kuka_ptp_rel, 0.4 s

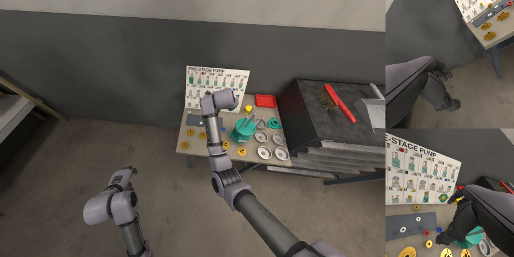R joints 38 -14 80 -37 -89 50, 644 -234 1004, 10 9 -99, 63 -77 0, 55, tips 15 -3 124, 25 91 126, 5 43 75, -11 40 66, -27 37 60. L joints -15 -8 140 -7 -88 -9, 346 262 915, -1 6 -100, -100 2 1, 59, tips 15 -10 125, 24 -84 126, 5 -84 125, -14 -85 122, -36 -84 109. Torso joints 478. Base. Camera 225 -9 1574, 48 -7 -87, -14 -99 0

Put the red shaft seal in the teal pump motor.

R: PTP_REL {A1 -5.27, A2 1.81, A3 -6.35, A4 2.18, A5 11.02, A6 -2.70}
R: GRIP(42.5)
R: SET_thumb({thumb_x 0.2, thumb_y 7.5, thumb_z 0.1})
R: SET_index({index_x -0.6, index_y -6.7, index_z -0.1})
L: GRIP(59.8)
